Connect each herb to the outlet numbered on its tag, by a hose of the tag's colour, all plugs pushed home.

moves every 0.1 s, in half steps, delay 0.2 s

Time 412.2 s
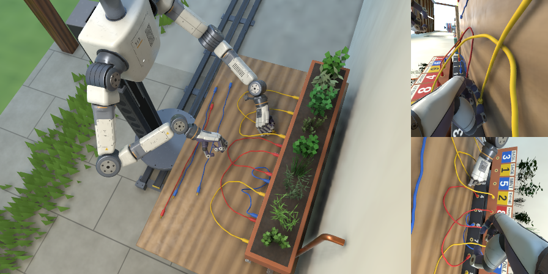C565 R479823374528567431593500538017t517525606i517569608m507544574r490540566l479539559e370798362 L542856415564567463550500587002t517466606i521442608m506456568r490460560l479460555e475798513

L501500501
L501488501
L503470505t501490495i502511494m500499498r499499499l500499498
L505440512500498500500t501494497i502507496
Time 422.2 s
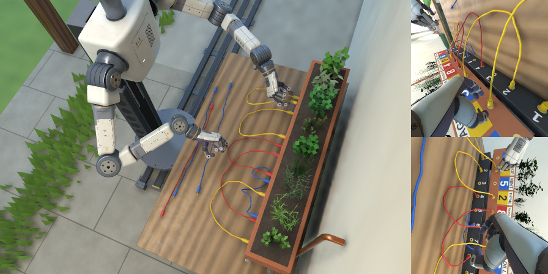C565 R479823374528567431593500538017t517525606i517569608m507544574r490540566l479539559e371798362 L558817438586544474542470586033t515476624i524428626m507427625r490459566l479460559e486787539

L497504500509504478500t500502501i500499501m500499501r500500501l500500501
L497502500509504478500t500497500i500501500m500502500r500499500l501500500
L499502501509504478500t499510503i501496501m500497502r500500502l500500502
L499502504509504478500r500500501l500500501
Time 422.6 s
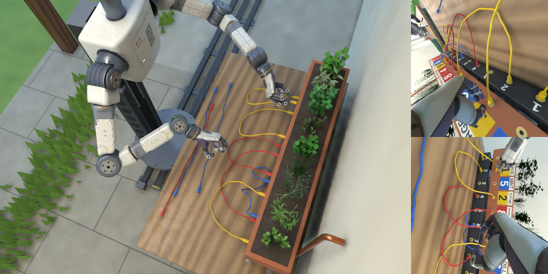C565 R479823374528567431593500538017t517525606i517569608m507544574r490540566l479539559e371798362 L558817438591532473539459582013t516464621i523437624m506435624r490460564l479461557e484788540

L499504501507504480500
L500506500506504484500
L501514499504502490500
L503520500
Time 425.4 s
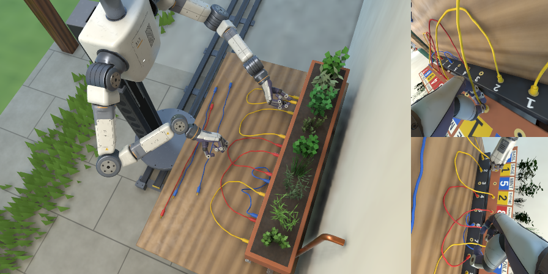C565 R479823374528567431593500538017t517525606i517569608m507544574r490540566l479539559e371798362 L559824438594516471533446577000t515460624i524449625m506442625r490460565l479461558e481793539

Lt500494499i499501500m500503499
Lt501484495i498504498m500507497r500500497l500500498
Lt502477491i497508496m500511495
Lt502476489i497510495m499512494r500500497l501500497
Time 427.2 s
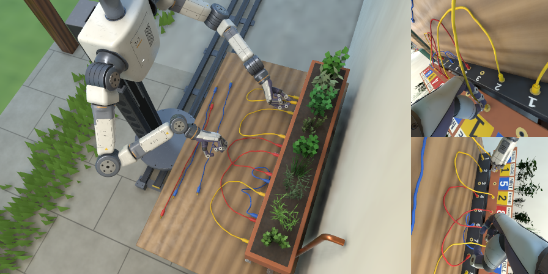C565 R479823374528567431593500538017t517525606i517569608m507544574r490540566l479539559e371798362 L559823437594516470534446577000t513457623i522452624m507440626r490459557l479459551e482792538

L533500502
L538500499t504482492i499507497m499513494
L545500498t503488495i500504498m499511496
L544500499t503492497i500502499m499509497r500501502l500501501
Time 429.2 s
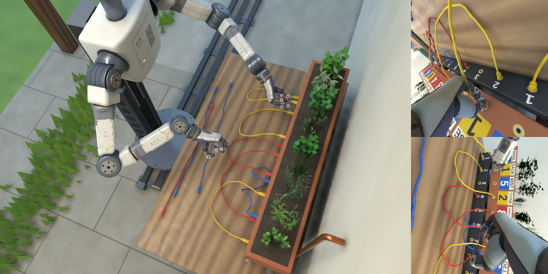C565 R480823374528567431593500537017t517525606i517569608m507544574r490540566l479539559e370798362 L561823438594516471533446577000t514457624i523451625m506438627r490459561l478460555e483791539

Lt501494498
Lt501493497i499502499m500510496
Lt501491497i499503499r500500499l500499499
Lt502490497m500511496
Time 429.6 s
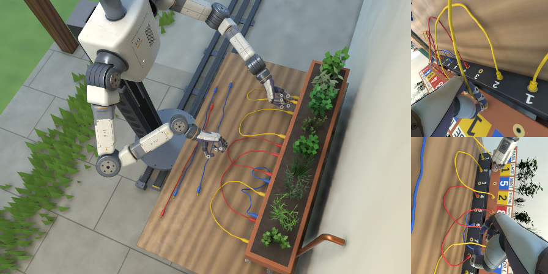C565 R479823374528567431593500538017t517525606i517569608m507544574r490540566l479539559e371798362 L561823438594516471533446577000t514457624i523451625m506438627r490459561l479460555e483791539

Lt502489496i499504498r500499498
Lt502488495i498505498m499512495l500500499
L507502501t502487495i498506498m499513495
L511502499t503486494r500500499l500500499
L517500496t503485494i498506497m500514494r499500499l500499499
L525502496t503484493r499500498l500499499
L531502495t503483493i498507497m500514494r500499498l500499499
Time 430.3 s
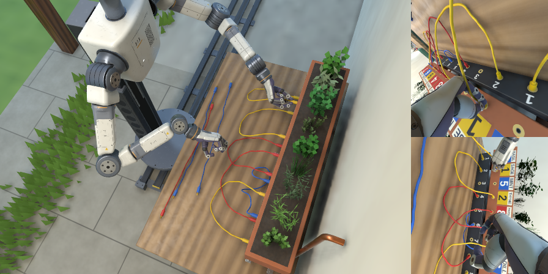C565 R479823374528567431593500538017t517525606i517569608m507544574r490540566l479539559e371798362 L561823438594516471533446577000t514456624i523452625m506439627r490458559l478459554e483790538

L534502498t503482492m500515494l500500499
L535502499t504481492i498507497l501500499
L534498498t504480491i498508496m499516493r500500499l501500499
L532496494
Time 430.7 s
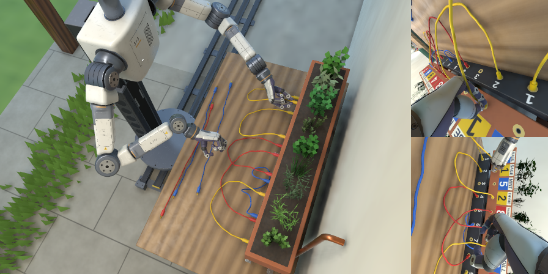C565 R478822374528567431593500538017t517525606i517569608m507544574r490540566l479539559e371798362 L562823438594516470534446577000t514456623i523452624m507438627r490457557l478459553e484790538

L531498490
L528502487t503485494i497506497m500515494l500500499
L529508488t502491497i498503499m500512496l500500501
L529510491t501496499i499501500m500510497r500500502
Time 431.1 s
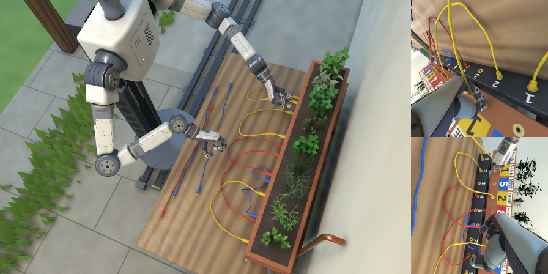C565 R478822374528567431593500538017t517525606i517569608m507544574r490540566l479539559e371798362 L562823438594517470534446577000t514455623i524452624m506437627r490458557l479459552e484789538

L531506493r500501503l500501503
L531504493
L531502493m500509497r500501503l501501502
hold
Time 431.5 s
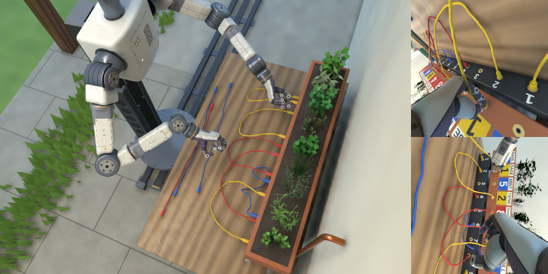C565 R478822374528567431593500538017t517525606i517569608m507544574r490540566l479539559e371798362 L562823438594516471533446577000t514456623i523453624m506438627r490459559l478459554e484790537

hold
L521502495
L514502496t502495499i499500500l500500501
L510502498t502500500i500496501m500506498r500500501l500500502
L507502498t501510501i501488501m500499498r500500502
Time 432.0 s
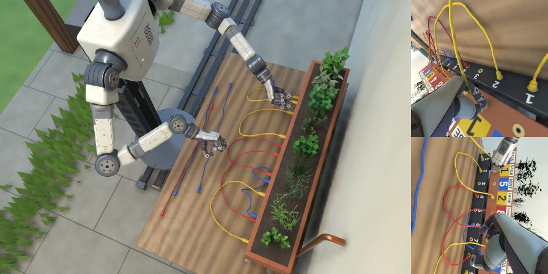C565 R479823374528567431593500537017t517525606i517569608m507544574r490540566l479539559e370798362 L562823438594516471533446577000t514457623i523452625m506438627r490459561l479460555e484790538

L507502498t501516501i501483501m500495499l500500502
Lt501517501i501482501m500495499r500500502l500500502
Lt500510500i501481501m500496499r500500502
Lt500504500i500493500
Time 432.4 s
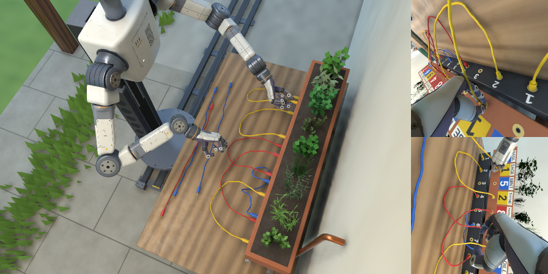C565 R479823374528567431593500537017t517525606i517569608m507544574r490540566l479539559e370798362 L562823438594516471533446577015t515468624i524441625m506434626r490459563l479460557e483790538

Li500499500m500500499r500500502l500501501
L494498500i500503500m500501500r500501501
L485488502
L476474506
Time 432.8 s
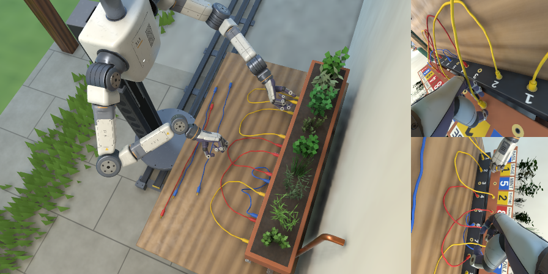C565 R479823374528567431593500538017t517525606i517569608m507544574r490540566l479539559e371798362 L562823437594516471533446577028t515474624i524431625m506432625r490459565l478461559e483790538

L473464506
L473460506
L483474504
hold
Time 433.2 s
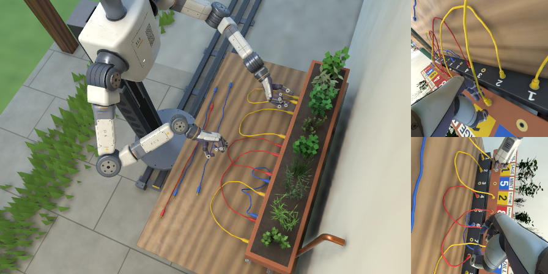C565 R479823374528567431593500538017t517525606i517569608m507544574r490540566l479539559e371798362 L558819438594516471533446577027t515474624i524433625m506433625r490460566l478461559e483791541

hold
hold
hold
Lt500503501i499494502m500504498
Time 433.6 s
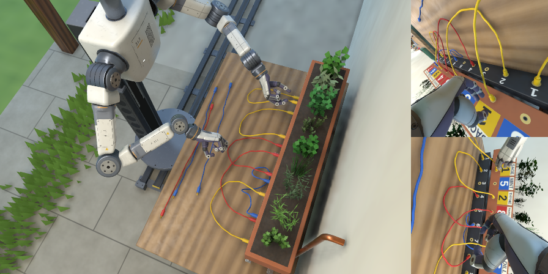C565 R479823374528567431593500538017t517525606i517569608m507544574r490540566l479539559e371798362 L556815439594516471533446577027t515474624i524433625m506433625r490460566l478461559e482791542

Lt499515502i497482503m499516486
Lt500528501i497470501m499523469
Lt500532498i493470497m500518457
Lt501523496i494480495m501507467
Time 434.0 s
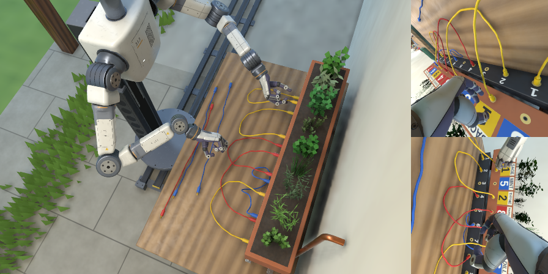C565 R479823374528567431593500538017t517525606i517569608m507544574r490540566l479539559e371798362 L556815439594516471533446577036t515483626i522420628m506444616r490460566l478461559e482791542

Li495491497
Lm500499494
hold
hold
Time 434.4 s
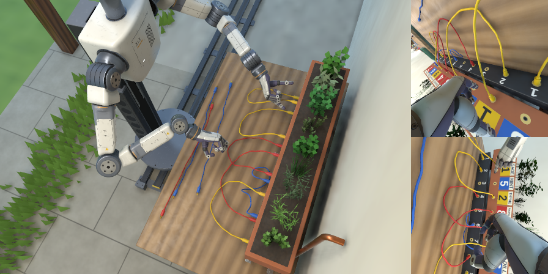C565 R479823374528567431593500538017t517525606i517569608m507544574r490540566l479539559e371798362 L556815439594516471533446577071t515511623i515395624m506456576r490460566l478461559e482791542

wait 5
L499500501t500499501i500501501
R497502497500502500500 L493502505501494501500t500485501i500512502
R493504493500504500500 L485506508500486503500t500483498i500512502
R489508488500508500500 L474508514500476506500t500486497i500511500
R486510482500510500500 L464512522500468508500t500491491
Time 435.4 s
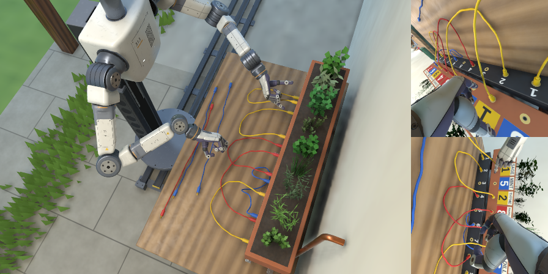C565 R479823374527567431593500537017t517525606i517569608m507544574r490540566l479539559e370798362 L556816439595516473532445577066t515508624i515399625m506456575r490460566l478461559e482791542

R486514482500512500500 L462514525501466511500t501489485i500502497
R483514482500512500500 L462516525499464513500t501488487i500507488e453546477
R486514482499512499500 L463518526498462511500t500488491i500511482
R485514481500512500500 L463520526495462512500t501490497i501510485
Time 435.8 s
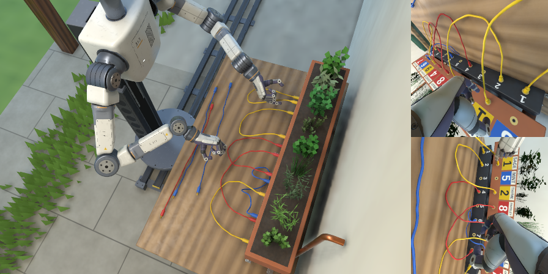C565 R476826370522567429595500530017t517525606i517569608m507544574r490540566l479539559e368799363 L548819445597523495517447583038t517487612i515411625m506456575r490460566l478461559e472802538

R483514482500512500500 L465518527495464512500t500494499i501509493
R485512484500514500500 L465518527494464513500t500499500i500504500
R486514482500514500500 L463520526492466512500t500497499i500502499m500500499
R486514482500512500500 L463520526491466510500t500501500i501505499
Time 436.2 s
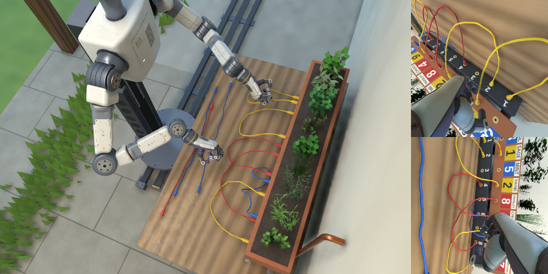C565 R472829366516567428598500521017t517525606i517569608m507544574r490540566l479539559e365800365 L541823451593532519499451587020t517476607i516426608m506456575r490460566l478461559e463809534

R485514481500512500500 L463520526489464509500t500501500
R483514482500512500500 L466520526489464509500t500501500i501503499
R486514482500512500500 L465520525488466508500t501493498i501506498m500500498r500499498l501500498e474514493
R486514482499512501500 L463518526486466506500t500499500i500502500m500500501r499500500l501500500e482508502
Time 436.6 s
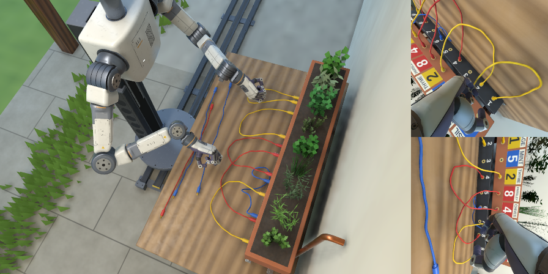C565 R469831363510567427599500513017t517525606i517569608m507544574r490540566l479539559e364800366 L534827457584540537483456588018t517476606i517430608m506456574r490460566l478461559e457813531

R485514484499512501500 L465518527485466505500t500495499i500506499m500500499r500500499l500500499e479508503
R485514484500512500500 L465520527485466505500t500502501i499498501m500500502r500500501l500500501e479508503
R483514482500512500500 L462520528485466502500r500500501e483508507
R485512481500512500500 L463520529484466499500t500503501e479510508
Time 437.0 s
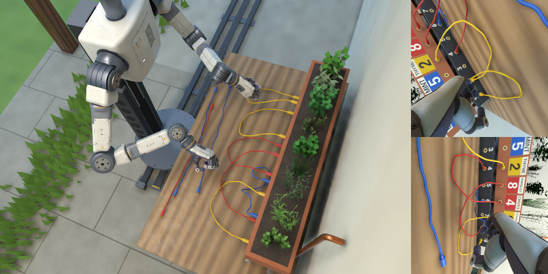C565 R466834359502567426600500504017t517525606i517569608m507544574r490540566l479539559e362801368 L525832464569550553461464585011t517472606i518435607m506456573r490460565l479461559e451816531

R486514482500512500500 L465520527484464499500e479508508
R486514482500512500500 L463520526484464499500e482504508
R485514481500512500500 L463518526484466497500e476508508
R485512481500512500500 L463516529484466494500
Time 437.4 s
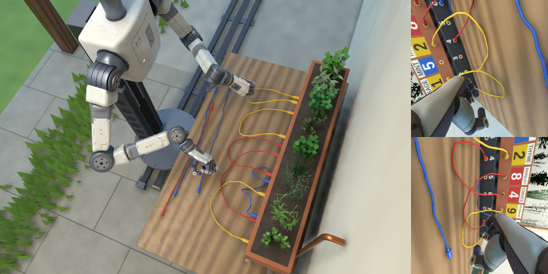C565 R462837355496567426600500495017t517525606i517569608m507544574r490540566l479539559e360802369 L516836470554557562441474576016t517474607i517432607m506456575r490460566l479461559e447817533

R483510482500512500500 L462514528485466492500
R483510482500512500500 L461510529487466491500
R483510480500512500500 L461510529487466491500
R483510480500512500500 L461510529490466491500
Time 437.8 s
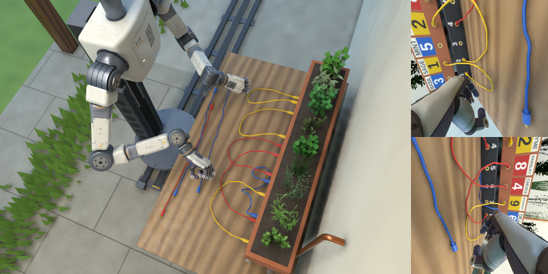C565 R459840351490567427599500486017t517525606i517569608m507544574r490540566l479539559e359803371 L508840476541562567423485561016t517475607i517432607m506456575r490460566l479461559e438820534

R485508481500512500500 L461510529490466491500
R486508482500512500500 L462508528491468489500
R486508485499510501500 L470506521494474492500
R491506489499506501500 L481506515495482493500
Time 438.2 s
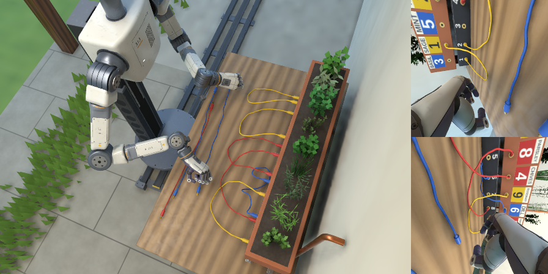C565 R455841348484567428598500479017t517525606i517569608m507544574r490540566l479539559e358803371 L500841482530565569410494544016t517475607i517432607m506456575r490460566l479461559e432821534

L491504508497490497500
hold
R500500500
hold
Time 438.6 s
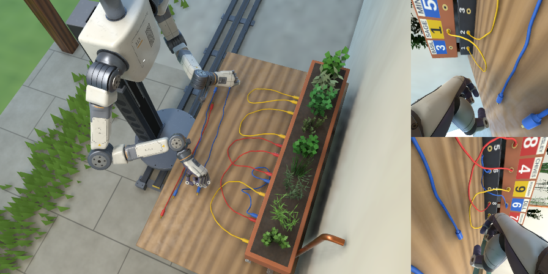C565 R453843345480567428597500474017t517525606i517569608m507544574r490540566l479539559e358804372 L495843485523567570405500531016t517475607i517432607m506456575r490460566l479461559e427822533

R500502500 L500502500
R500514500 L500514500
R500532500500502500500 L500532500
R499550501 L500550500
R500558503500502500500e505512515 L500558500
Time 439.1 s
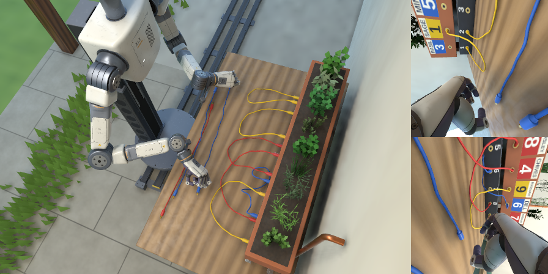C565 R453846345480567428596500473017t517525606i517569608m507544574r490540566l479539559e358805373 L495846485523567570405500531016t517475607i517432607m506456575r490460566l479461559e426822533

R501552501 L499552499
R500538500t500505500i500495500 L500538497t500495500i500505500
R500522500 L501522499
R500510500i501495500 L500510500i501505500e506498503
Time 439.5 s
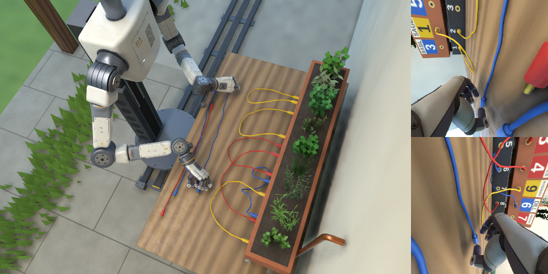C565 R453856346479567429596500472015t517526607i517568608m507544574r490540566l479539559e359807376 L495856485523567571405500531014t517474607i517433608m506456575r490460566l479461559e425822533

R500504500t500502500i501495500 Li501505500
Ri501495500 Lt501499500i501505500
Rt500502500i500495500 Lt501498500i501505500
Rt500503500i500495500 Lt500497500i500505500
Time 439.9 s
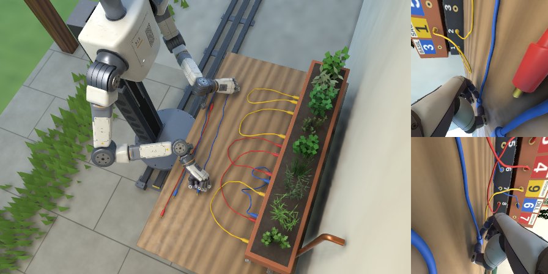C565 R453857346480567428596500473008t517530607i518561608m507544574r490540566l479539559e359807377 L495857485523567570405500531007t517469607i518438608m506456575r490460566l479461559e426822534

Rt500504500i500495500 Lt500496500i500505500
Ri500499500 Li500505500
Rt501503498i501496498m500500499r500500499 Lt501499499i501502499m500500499
Rt502507496i502492495m500500497r500500497l500500498 L499504501t501495496i501506496m500500497r500500498l500499498
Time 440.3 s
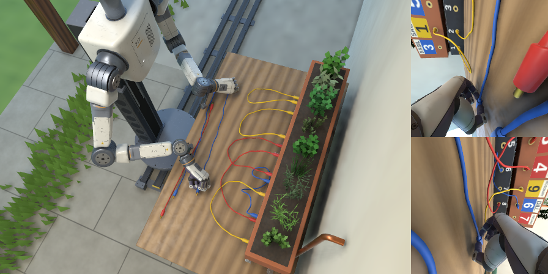C565 R454857346480567428596500473004t517532607i518558608m507544574r490540566l479539559e359807377 L495857485523567570405500531003t517467607i518442608m506456574r490460566l479461559e426822534

Rt502510494i503489493 Lt502490494i502510493r500500497l501500497
Rt501510495i502489494m500500497r500500497l501500497 Li502510494m500500497l501500497
Rt501511495i501488494m500500497r500500497 Lt501489494i502512494m500500497r500500497l501499498
Rm500500497r500500497l501501498 Lm500500497r500500497l501500498
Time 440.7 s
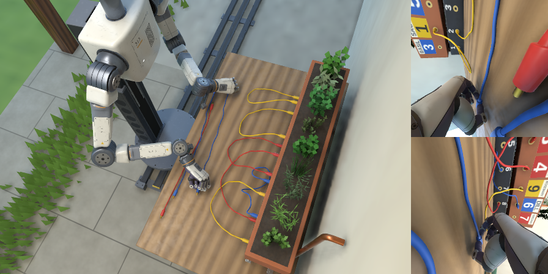C565 R453857345480567428596500472002t518534606i521558608m507544571r490540563l479539557e359807376 L495857485523567570405500531003t517467606i518442607m506456571r490460563l479461557e425822534

Rm500500497r500500497l500500498 Lm500500497l500500498
Lm500500497r500500497l500500498
R500502500i501488493m500500497r500501497l500500498 L501502501
R504492504 L504492498m500500497r500499497l500499498
R512478511m500500497r500501498l500501498 L510478498501502501500
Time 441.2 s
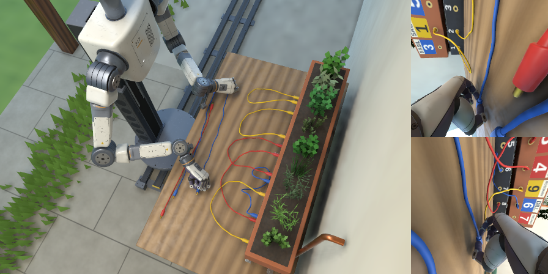C565 R453857346480567428596500473002t518534606i520558608m507544567r490540560l479539554e359807376 L495857485523567570405500531003t517467606i518442608m506456567r490460560l479460554e425822534

R528458523504494504500t501508496i502491495m500500497r499501498l500501498 L519464493503508503500t501491495i502510494m500500497l500499498
R545446537509488508500t500504498i501494497m500501498 L529456491503514505500t501494497i501507496m500499498r500499498
R558444549512482514500r500501499l500501499 L536460490503522508500t501496498i501506497l500499499
R568446556515478519500r500502499 L543466488505530510500r499499499
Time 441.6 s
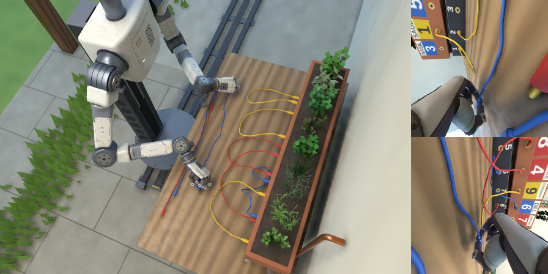C565 R457851349480568429597503475003t518533607i519558608m507544563r490541557l479541552e363807375 L498852484525567570406498534003t517467606i518442608m506456564r490459557l478459552e429822533

R573448560515476522500t500505497 L545472486505534510500r499498499
R573450560515474522500 L545472486505534510500
R571450561515474522500 L543472485505534510500t500495497r500499500
R570450560513474522500 L545472486506534508500
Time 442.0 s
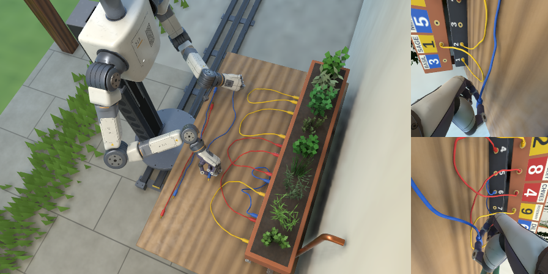C565 R469842359481572433598515489003t518533607i518558608m507545563r490543556l478541551e375809374 L506846482533566567414492551003t518467607i518442608m506455563r490458556l478458551e434821536

R573456563511472521500 L545472486506534508500t500493496i501507496
R576464562510470519500 L545472486506534505500t500495497i501506497
R577474564507468517500 L545476486504534504500t501494497i502508496
R579478568505468512500i502493496 L545478486503534503500t501492496i502509495e550476526
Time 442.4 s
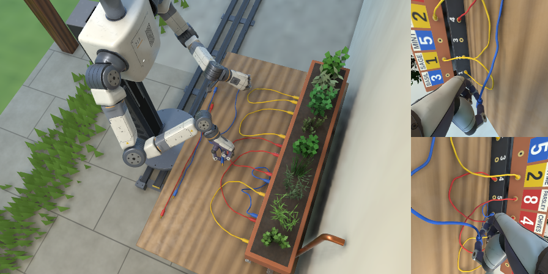C565 R487831374483575436594532513003t518533607i518558608m507545563r490543556l478541551e401807377 L517839478546566560432483571003t517467606i518442608m506455563r490457556l478458551e446817540

R577480569503466508500t500506497i502492496 L547480486503536503500t501491496i502510495
R580480569502464504500t500508496i502491495 L549482485501536501500t501490495i502510494
R577482567500464500500t500509495i501490494 L547482486499536501500t501489494i502511493
R577480567501464496500t500510495i501489494 L547480486499536501500
